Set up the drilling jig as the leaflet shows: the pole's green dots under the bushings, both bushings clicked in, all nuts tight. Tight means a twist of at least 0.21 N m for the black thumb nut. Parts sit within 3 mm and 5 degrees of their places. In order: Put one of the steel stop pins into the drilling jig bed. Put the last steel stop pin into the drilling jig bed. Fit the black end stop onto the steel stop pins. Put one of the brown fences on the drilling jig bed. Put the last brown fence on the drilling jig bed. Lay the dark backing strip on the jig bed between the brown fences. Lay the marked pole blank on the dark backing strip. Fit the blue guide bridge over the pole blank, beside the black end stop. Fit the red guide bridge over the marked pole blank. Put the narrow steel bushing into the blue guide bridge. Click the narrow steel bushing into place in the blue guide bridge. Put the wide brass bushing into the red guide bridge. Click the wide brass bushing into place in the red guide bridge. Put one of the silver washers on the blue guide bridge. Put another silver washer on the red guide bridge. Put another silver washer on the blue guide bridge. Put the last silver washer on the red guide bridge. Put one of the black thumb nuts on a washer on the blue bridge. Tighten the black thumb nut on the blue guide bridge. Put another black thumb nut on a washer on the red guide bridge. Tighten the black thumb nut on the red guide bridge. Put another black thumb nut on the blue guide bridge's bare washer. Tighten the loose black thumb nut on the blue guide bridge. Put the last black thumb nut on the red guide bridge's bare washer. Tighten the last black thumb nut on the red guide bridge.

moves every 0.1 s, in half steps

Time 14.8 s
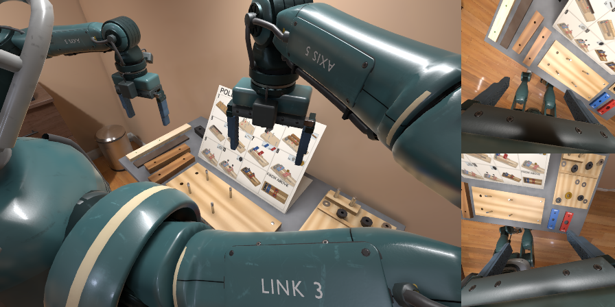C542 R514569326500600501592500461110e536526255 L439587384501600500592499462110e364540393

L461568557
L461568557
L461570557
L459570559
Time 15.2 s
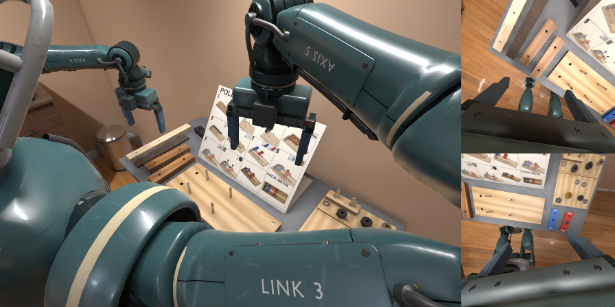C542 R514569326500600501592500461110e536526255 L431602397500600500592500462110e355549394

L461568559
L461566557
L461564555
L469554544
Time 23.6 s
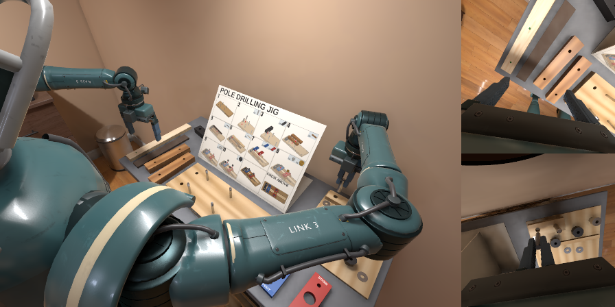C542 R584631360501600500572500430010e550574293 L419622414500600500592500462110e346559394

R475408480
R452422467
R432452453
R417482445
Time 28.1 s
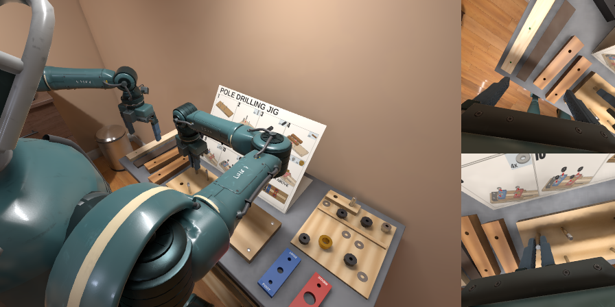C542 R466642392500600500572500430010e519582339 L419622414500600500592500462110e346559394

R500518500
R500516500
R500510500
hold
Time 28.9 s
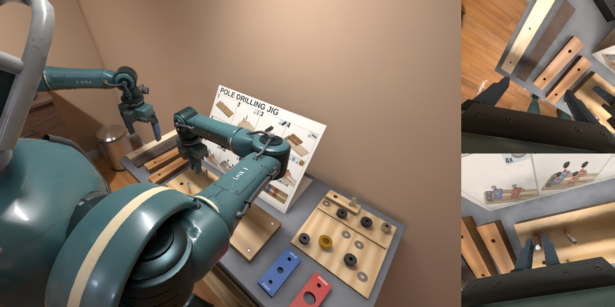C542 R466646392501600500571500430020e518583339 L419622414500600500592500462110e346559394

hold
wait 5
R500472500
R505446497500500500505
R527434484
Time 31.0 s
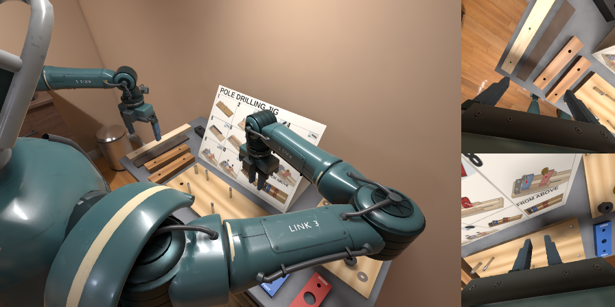C542 R520631358500600500560500420025e551573290 L419622414500600500592500462110e346559394

R587502448500508500500
R590502455498508500500
R594502464498508500500
R599504476500508500500
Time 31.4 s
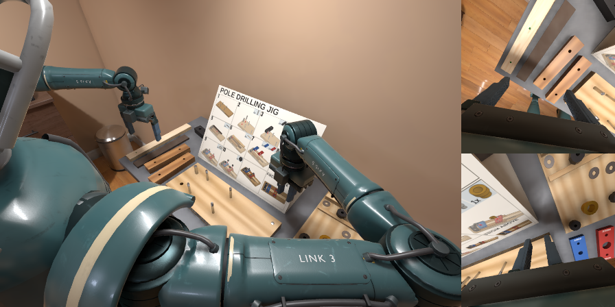C542 R540631347499600500555500417025e552572274 L419622414500600500592500462110e346559394

R600506491500508500500
R602508505500508498500
R601510515500506498500
R602510521500506498500
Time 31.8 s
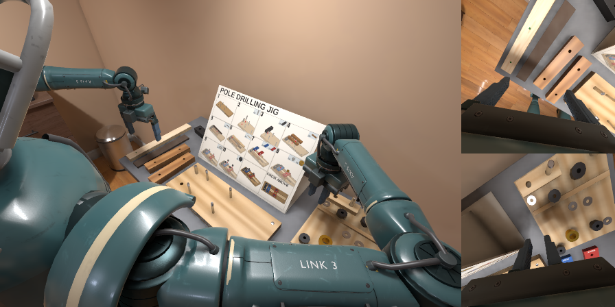C542 R560632347499600500551500414025e552573273 L419622414500600500592500462110e346559394

R601508525500508498500
R601508525500508500500
R595508525500506500500e496502566
R580508522500506498500e494498564
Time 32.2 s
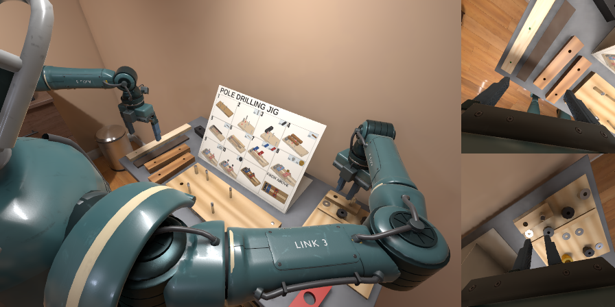C542 R585635351498600500546500411025e552574285 L419622414500600500592500462110e346559394

R558504517
R529502508
R507500505
hold
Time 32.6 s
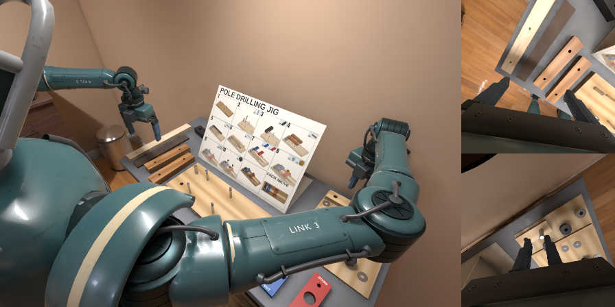C542 R592635353499600500544500410025e550574292 L419622414500600500592500462110e346559394

hold
hold
hold
R501518490498502500500
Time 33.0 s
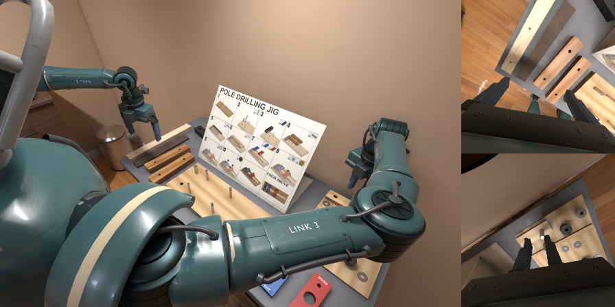C542 R592635354500600500544500410025e551574292 L419622414500600500592500462110e346559394

R502536484
R502544488500502500500
R501540496
R500524500
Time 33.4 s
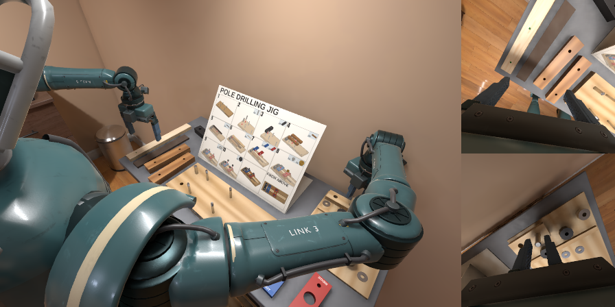C542 R593644351500600499543499410025e550577291 L419622414500600500592500462110e346559394

hold
hold
hold
hold
R500500500500500500474
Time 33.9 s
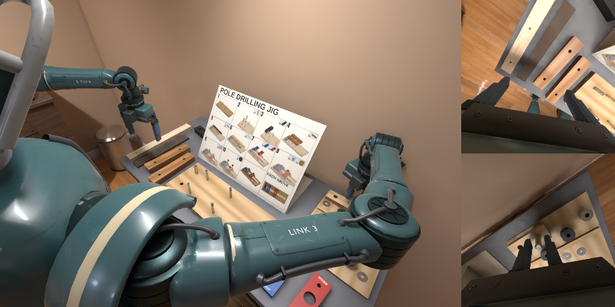C542 R593645351500600499543499410025e550577291 L419622414500600500592500462110e346559394

hold
hold
hold
hold
hold
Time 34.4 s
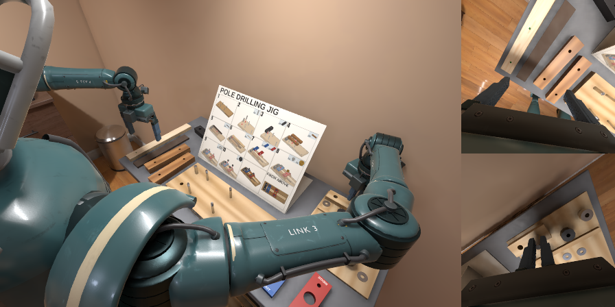C542 R593645351500600499543499410010e550577291 L419622414500600500592500462110e346559394

R500472500
R500440498
R498414498500500498500
R490402497
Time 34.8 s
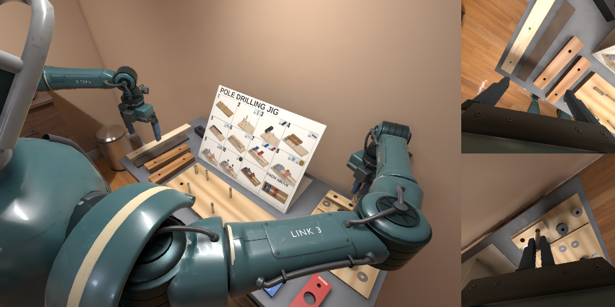C542 R593636351500600500543500410010e551573289 L419622414500600500592500462110e346559394

R469406491
R444424483
R421454476
R403482473
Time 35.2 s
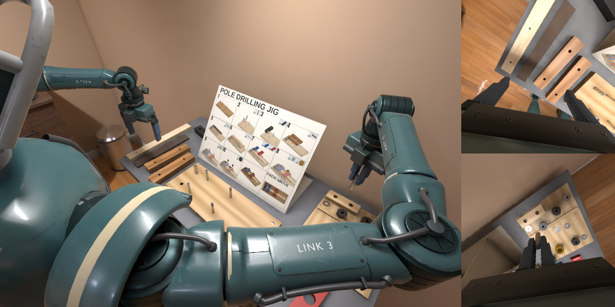C542 R584618349501600500543499410010e552568279 L419622414500600500592500462110e346559394

R394496478
R393504486
R393508498
R394510508
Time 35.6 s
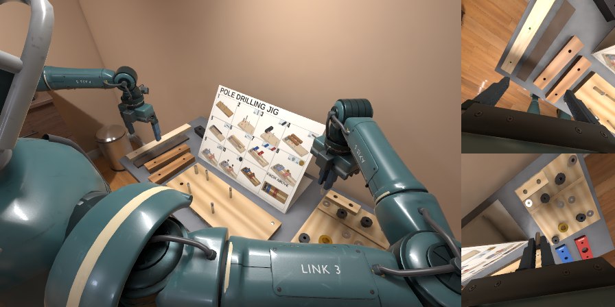C542 R558617345501600500543499410010e552569271 L419622414500600500592500462110e346559394

R394510520e503498523
R395510529e502498539
R396510531e501500549
R398510531
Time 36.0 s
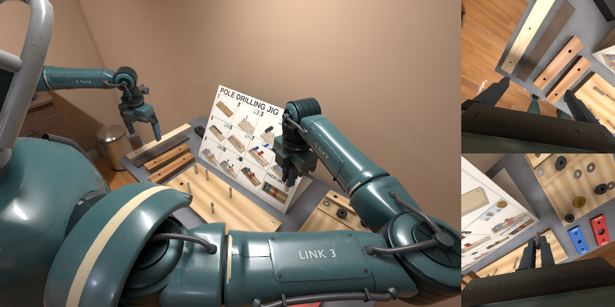C542 R535619351501600499543499410010e552569279 L419622414500600500592500462110e346559394

R400510533
R400510533
R400510533
R400510533
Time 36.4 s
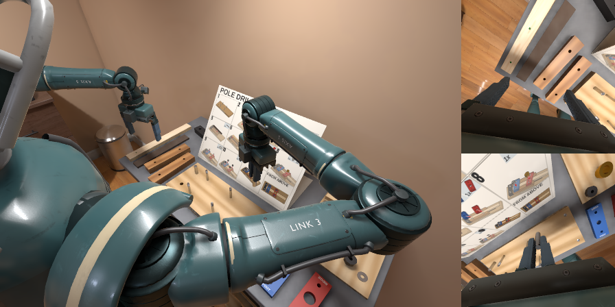C542 R513621359501600499543499410010e550570295 L419622414500600500592500462110e346559394

R400510533e473498585
R402510534e467500584
R402508534e461504583
R400508533
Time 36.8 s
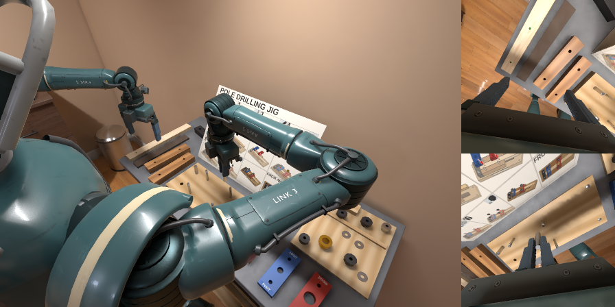C542 R490623367500600499543499410010e543571314 L419622414500600500592500462110e346559394

R402510534
R402510534
R400510533502502500500
R404512532
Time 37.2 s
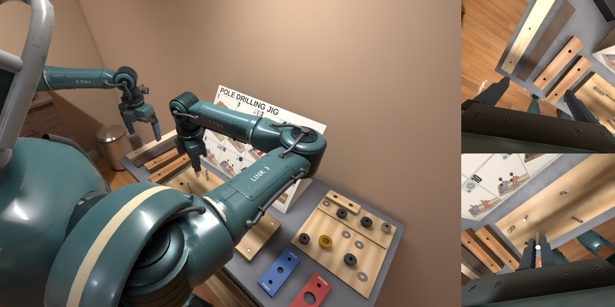C542 R468625374501600499542499409010e529572332 L419622414500600500592500462110e346559394

R419528526
R438544521
R464552513 L500500500
R487548506
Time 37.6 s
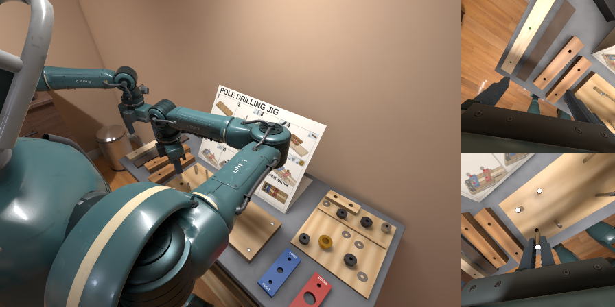C542 R454633379501600499542499409010e517577341 L419622414500600500592500462110e346559394

R498530502
hold
hold
hold
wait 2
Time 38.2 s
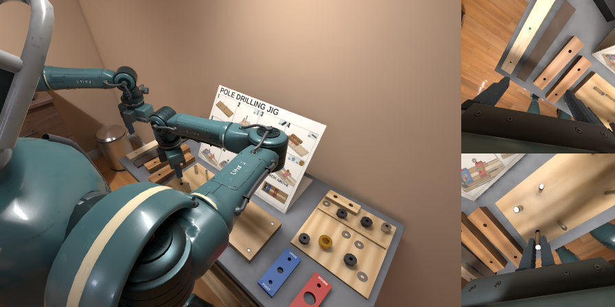C542 R454638379501600500542500409010e517579341 L419622414500600500592500462110e346559394

hold
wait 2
R500510500500500502500
R500518500
R500520500500500502500
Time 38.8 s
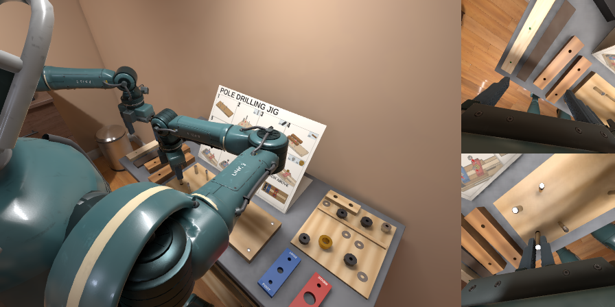C542 R454640380500600500542500409010e517580341 L419622414500600500592500462110e346559394

R500514500
R500508500
hold
hold
hold
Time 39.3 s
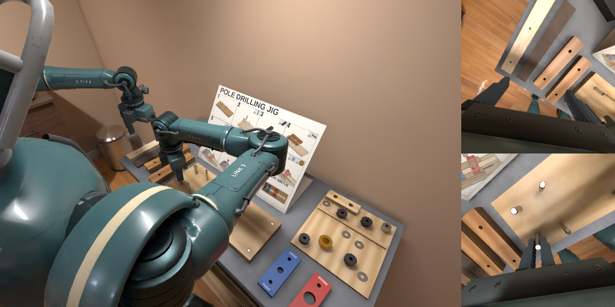C542 R454642380499600500542500409010e517581340 L419622414500600500592500462110e346559394

R500508500
R500518500
R498516500
R498510500
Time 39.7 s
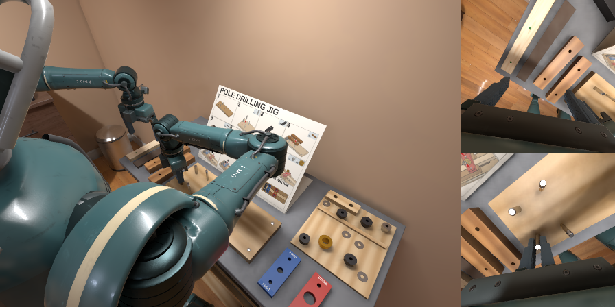C542 R454645380499600500542500409010e517583340 L419622414500600500592500462110e346559394

hold
hold
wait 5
R498500500500500500511
hold
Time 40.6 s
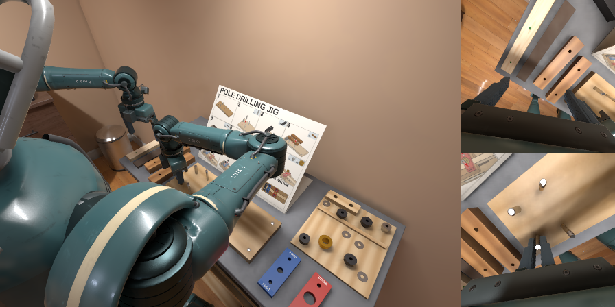C542 R453645380500600500542500409013e517583340 L419622414500600500592500462110e346559394

hold
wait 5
R502500500
hold
hold
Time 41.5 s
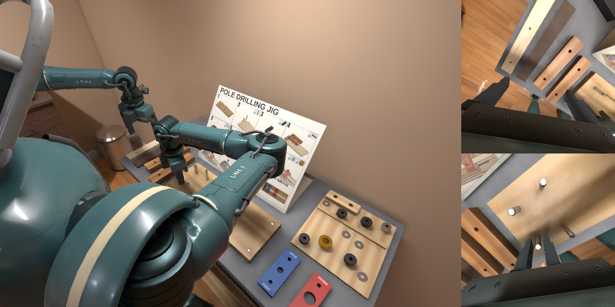C542 R454645380499600500542500409021e517583340 L419622414500600500592500462110e346559394

hold
R500478500
R500452500
R500432500
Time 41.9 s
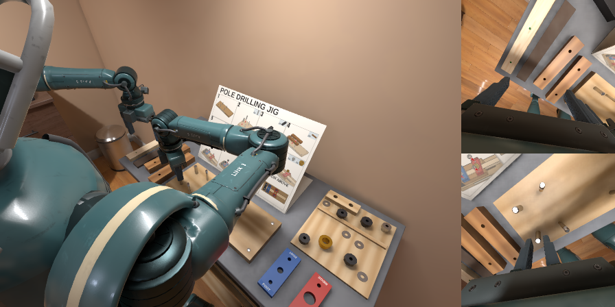C542 R453638380499600500542500409021e517581341 L419622414500600500592500462110e346559394

R502422500
R502432500
R500450498
R500474500
